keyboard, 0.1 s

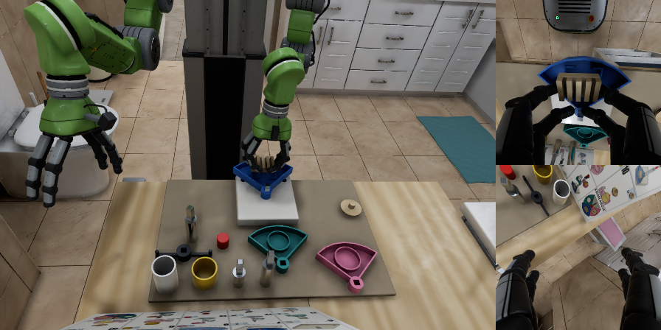R -270 444 414, -3 94 -34, -42 -32 -85, 126, tips 18 -74 147, 18 74 147, -18 74 147, -18 -74 147. L 80 586 623, -7 99 -15, 99 8 7, 54, tips 18 35 147, 18 -35 146, -18 -13 142, -18 13 142. Base. Camera 1497, 5 68 73, 100 -7 0

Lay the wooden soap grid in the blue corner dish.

L> x15
